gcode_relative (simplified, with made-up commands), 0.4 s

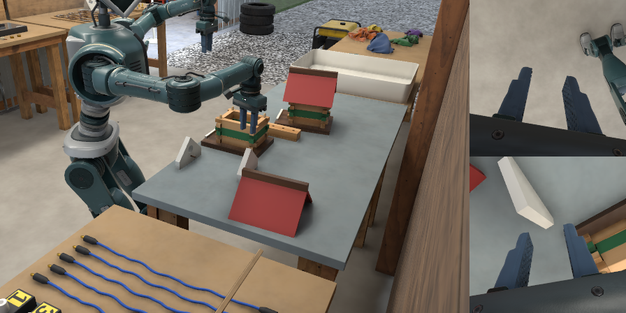R 506 -177 157, 0 0 -100, -65 76 0, 35. L 368 376 282, -1 0 -100, -50 -87 0, 35. Base. Camera 364 -1481 736, 7 88 -47, 100 -6 4

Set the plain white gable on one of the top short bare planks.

T1 G91 G1 X1.6 Y-29.8 Z-26.1 A-0.1 B-0.1 C15.8 S34.7
